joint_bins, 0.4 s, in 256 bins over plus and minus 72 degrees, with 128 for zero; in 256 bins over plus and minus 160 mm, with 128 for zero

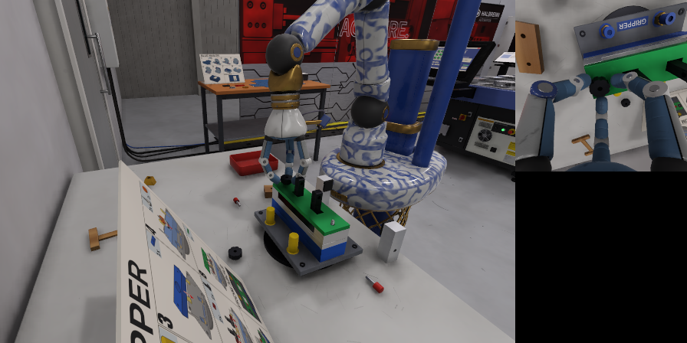R joints -3 16 -2 107 11 55 -38, 491 50 122, 5 15 -99, 84 53 12, 31, tips 0 -24 147, 20 11 146, -20 12 147. Torso joints 488. Base. Camera 899 411 394, -60 -67 -44, -75 66 2

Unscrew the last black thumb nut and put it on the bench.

118 128 117 128 132 129 206 55 128 128 128 128 128 128 128 128 128 128 128 128 128
